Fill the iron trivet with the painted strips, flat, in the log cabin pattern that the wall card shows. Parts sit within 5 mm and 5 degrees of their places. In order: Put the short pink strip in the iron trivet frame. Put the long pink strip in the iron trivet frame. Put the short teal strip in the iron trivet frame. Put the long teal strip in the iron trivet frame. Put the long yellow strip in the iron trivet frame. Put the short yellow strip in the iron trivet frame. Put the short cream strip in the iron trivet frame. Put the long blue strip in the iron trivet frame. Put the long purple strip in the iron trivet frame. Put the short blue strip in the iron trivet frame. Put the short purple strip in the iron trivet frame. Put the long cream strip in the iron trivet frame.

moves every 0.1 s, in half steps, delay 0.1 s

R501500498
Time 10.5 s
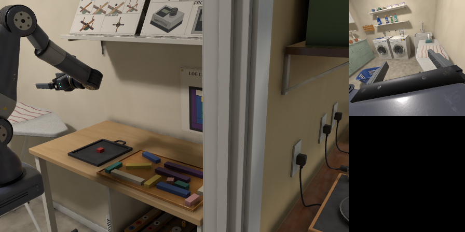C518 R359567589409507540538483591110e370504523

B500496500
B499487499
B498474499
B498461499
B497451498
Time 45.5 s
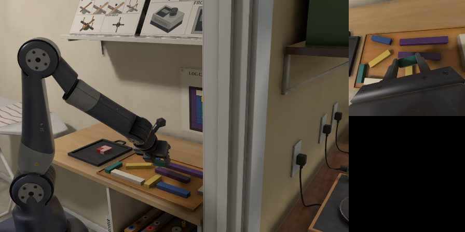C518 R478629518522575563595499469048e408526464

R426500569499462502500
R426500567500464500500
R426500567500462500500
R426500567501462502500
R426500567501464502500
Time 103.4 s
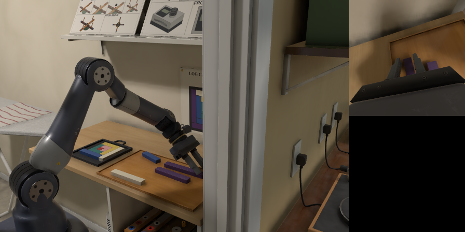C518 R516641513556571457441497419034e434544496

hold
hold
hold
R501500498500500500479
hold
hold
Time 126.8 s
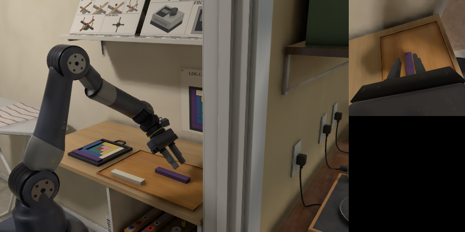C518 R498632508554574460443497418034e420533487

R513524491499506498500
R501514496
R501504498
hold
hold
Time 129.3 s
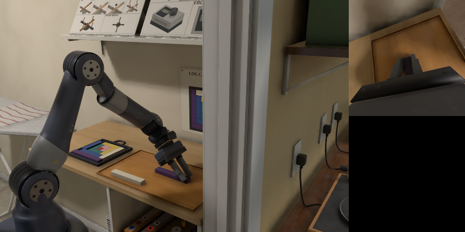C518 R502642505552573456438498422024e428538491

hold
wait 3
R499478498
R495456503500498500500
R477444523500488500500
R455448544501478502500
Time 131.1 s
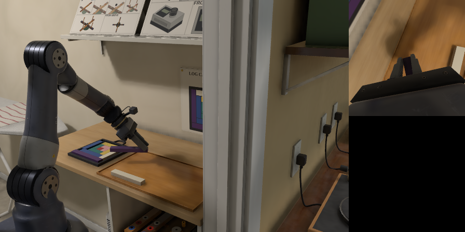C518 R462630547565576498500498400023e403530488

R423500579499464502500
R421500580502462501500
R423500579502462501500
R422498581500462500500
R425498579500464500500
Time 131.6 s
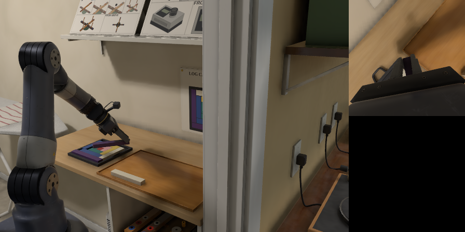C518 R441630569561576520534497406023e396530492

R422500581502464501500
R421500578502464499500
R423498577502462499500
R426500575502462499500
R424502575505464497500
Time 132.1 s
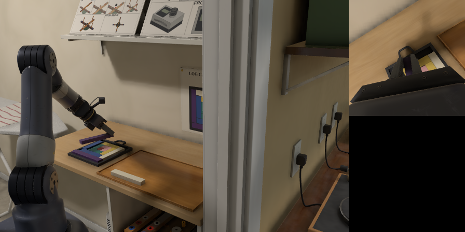C518 R420630591551576541564497424023e391533499

R433512565505470497500
R449522551502476499500
R471526532502484501500
R489522510
R498514499
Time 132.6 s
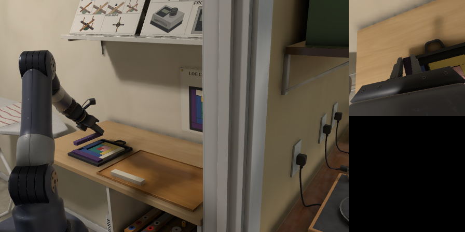C518 R406635605542574553580498439023e387538508

hold
hold
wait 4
R503498497
hold
hold
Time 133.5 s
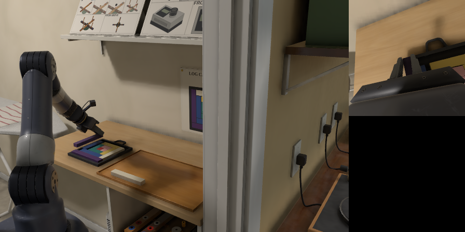C518 R406636605542574553580498439023e387539509

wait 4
R502504499501498498500
R502510499
R501512498
R501510496
R507506489
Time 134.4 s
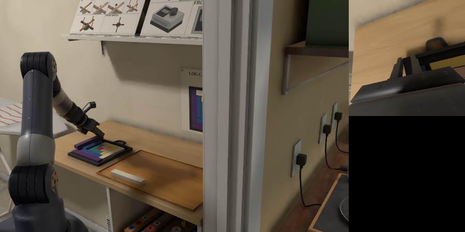C518 R406638605542573554580498440023e387540510

R515502483
R515500481
R515500483
R509504488
R503508497
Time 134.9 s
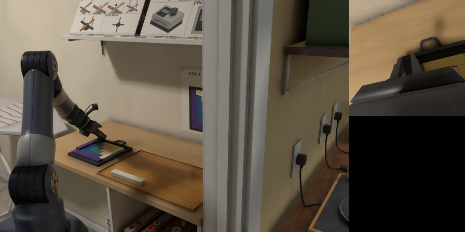C518 R409640602542573554580498440023e388539509

R501510498
R501508498
R501506496
hold
hold
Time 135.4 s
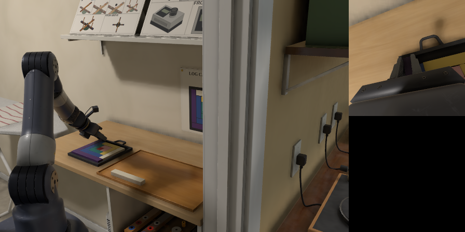C518 R409642602542573553580498440023e388540510

R502498499
hold
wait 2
R501498498500500500510
R501498498500500500506
hold
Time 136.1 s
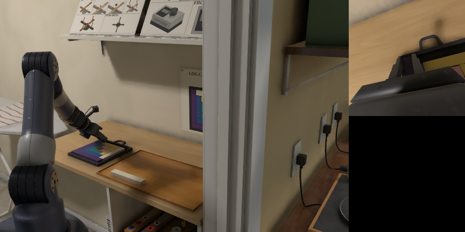C518 R409642602542573553580498440032e388540510

hold
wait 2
R501478496500498500500
R505456491502496501500
R509448473504486499500
R514456456505474495505
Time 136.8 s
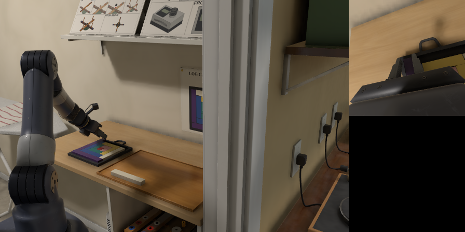C518 R409637601541573554581498441029e389537507

R519468445505468495500
R520482441505464497500
R520492441505464497500
R520496439504464499500
R521500437502464499500
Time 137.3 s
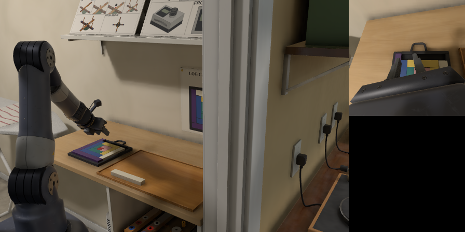C518 R414630587525569568595498467034e394529489

R522500440502466499500
R520502439502466501500
R521502437500464500500
R520500439500464500500
R521502437500464500500
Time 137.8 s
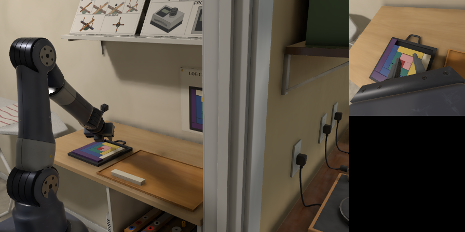C518 R419630571500567574600498501034e398526477

R521502437500464500500
R520500439500464500500
R523500438500464500500
R523502438500464500500
R520502439498464499500
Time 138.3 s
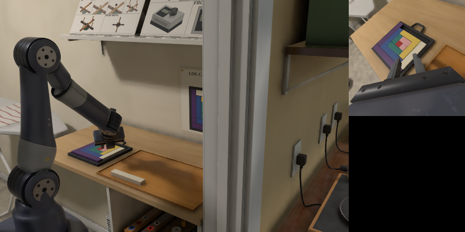C518 R425630554475567570594499535034e403526473

R520502441496466499500
R522502442494466498500
R522502442493464496500
R522506442491464494500
R519508445492466492500
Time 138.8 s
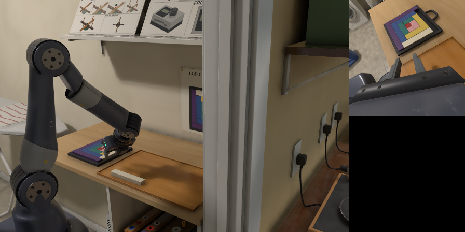C518 R430630537454569556577499564034e411527472

R517514453492470492500
R515520460493476494500
R511524476495484495500
R505524491
R501516498
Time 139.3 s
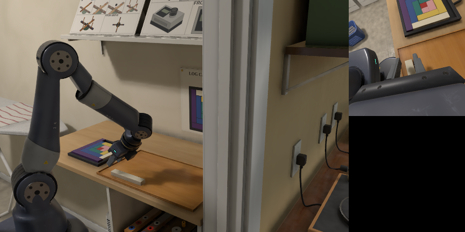C518 R434635525446575539558500581034e416529473

hold
hold
hold
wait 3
R498500501
hold
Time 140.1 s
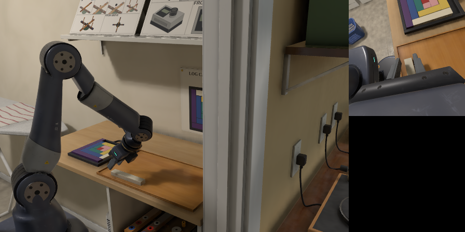C518 R434637525446575538558500582034e417529474

hold
hold
R500510500
R500520500
R500520500
R501514498
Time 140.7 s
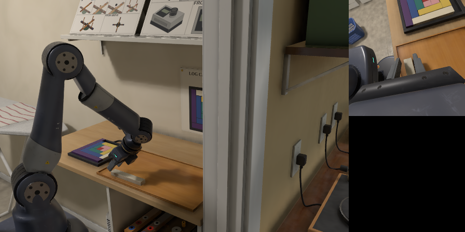C518 R434639525446575538558500582034e419530475

R501508498
hold
hold
R500498500500500500479
R500500500
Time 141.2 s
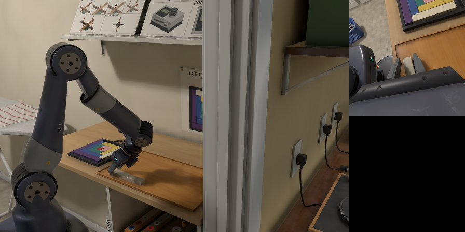C518 R434641525446575538558500582034e421531476

hold
hold
hold
hold
R499478498
R497456503
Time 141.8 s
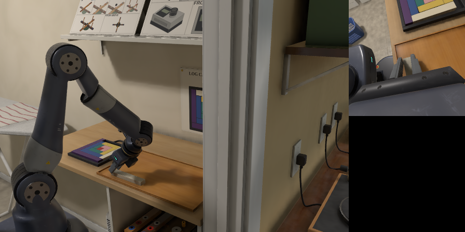C518 R434641525446575538558500582023e421531476

R490444530497500495500
R480444561495500495500
R474464582495500495500
R470484597497500495500
R468496603499502496500
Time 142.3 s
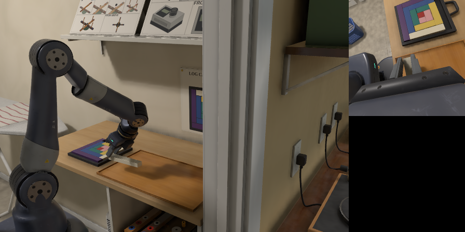C518 R430629537449578536558500582023e411528475

R468498603
R468498605502502501500
R470500604
R470500604503502503500
R470500606
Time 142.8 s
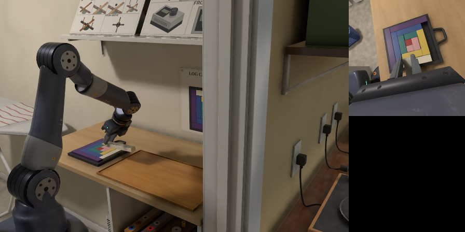C518 R422628566451580535558500581023e412532489

R470502604505502505500
R469504601505502505500
R474512590505502505500
R478522573505502503500
R489528542503502503500
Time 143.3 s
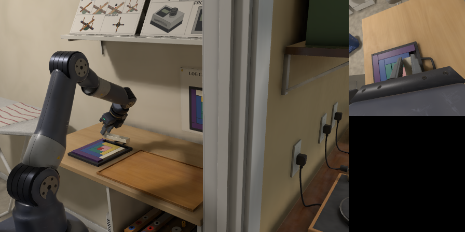C518 R413630593448577538559500581023e413540506

R498526516
R501516502
hold
hold
hold
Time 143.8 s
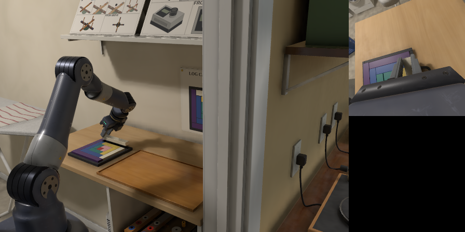C518 R411635600448576539560500580023e414544511

hold
hold
R501498496
hold
R501498496
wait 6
R501504496
R501510496
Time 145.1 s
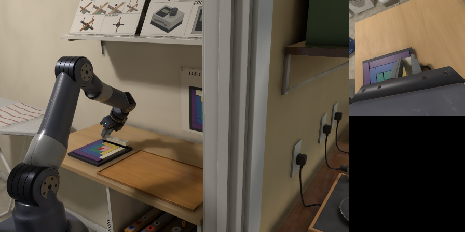C518 R412635599448576539560500580023e414544511

R501512498
R499510498
R494506498
R490502497
R492504498502500501500
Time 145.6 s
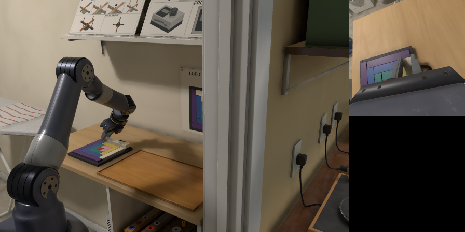C518 R411638599448576539560500580023e415545512

R499506498503500503500
R501506498503500505500
R501502498
R501500496502500501500
hold
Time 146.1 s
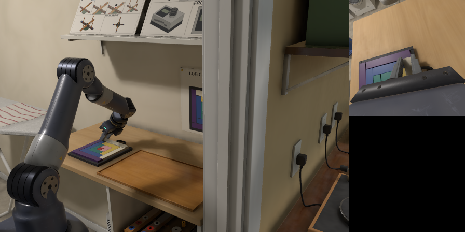C518 R410640599446574541560500580023e415546513

hold
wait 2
R499498498500500500510
R499498498500500500506
hold
hold
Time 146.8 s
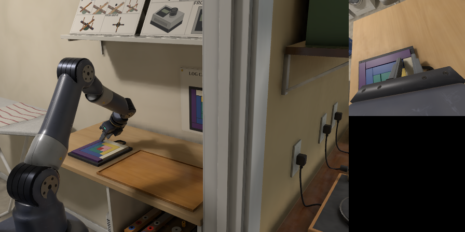C518 R410640599446574541560500580029e415546513

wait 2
R501478498
R503454495
R514432477501500502500
R526424457503502505540
R539432438505502505540
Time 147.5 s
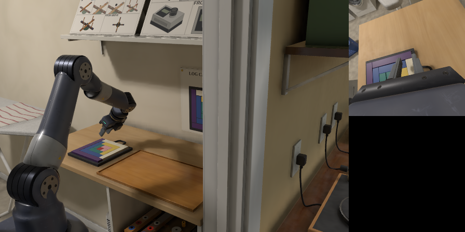C518 R412631597445573541560500580029e414542508

R547444426504502507540
R551454418506502510540
R551456418508502510540
R544462427506502508540
R540468436506502508540
